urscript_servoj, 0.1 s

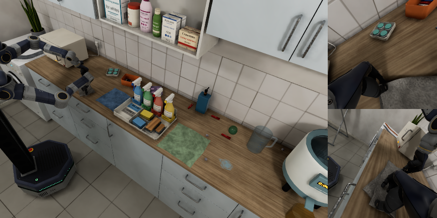R joints 13 66 -76 50 99 -71 -73, 540 11 24, 0 1 -100, -19 98 1, 24, tips 15 19 125, 15 74 125, 7 43 74, -10 41 66, -21 39 59. L joints 37 82 -104 71 71 -58 69, 599 197 30, -20 -26 -94, -88 -38 29, 0, tips 15 -37 125, 16 -53 126, 6 -45 63, -10 -43 56, -22 -42 51. Torso joints 636. Base. Camera 334 -1471 1197, 41 58 -70, 85 -52 7
servoj([0.2254, 1.1541, -1.3345, 0.8811, 1.7256, -1.2323, -1.2730]) # right
rq_move(190) # right
set_thumb([0.015, 0.019, 0.125]) # right
set_index([0.015, 0.074, 0.125]) # right
set_middle([0.007, 0.043, 0.074]) # right
set_ring([-0.010, 0.041, 0.066]) # right
set_little([-0.021, 0.039, 0.059]) # right
servoj([0.6434, 1.4328, -1.8208, 1.2350, 1.2454, -1.0037, 1.2098]) # left
rq_move(255) # left
set_thumb([0.015, -0.037, 0.125]) # left
set_index([0.016, -0.053, 0.126]) # left
set_middle([0.006, -0.045, 0.063]) # left
set_ring([-0.010, -0.043, 0.056]) # left
set_little([-0.022, -0.042, 0.051]) # left
set_torso([0.636])
set_base([0.000, 0.000, 0.0000])

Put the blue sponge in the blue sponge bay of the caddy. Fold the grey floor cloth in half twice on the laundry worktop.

servoj([0.2203, 1.1402, -1.3340, 0.8697, 1.7199, -1.2229, -1.2853]) # right
rq_move(189) # right
set_thumb([0.015, 0.019, 0.124]) # right
set_middle([0.007, 0.043, 0.073]) # right
set_ring([-0.010, 0.041, 0.065]) # right
set_little([-0.021, 0.040, 0.059]) # right
servoj([0.6432, 1.4326, -1.8207, 1.2342, 1.2458, -1.0035, 1.2089]) # left
rq_move(254) # left
set_thumb([0.016, -0.054, 0.119]) # left
set_index([0.019, -0.037, 0.120]) # left
set_ring([-0.010, -0.044, 0.056]) # left
set_little([-0.021, -0.041, 0.052]) # left
set_base([0.000, 0.000, 0.0001])
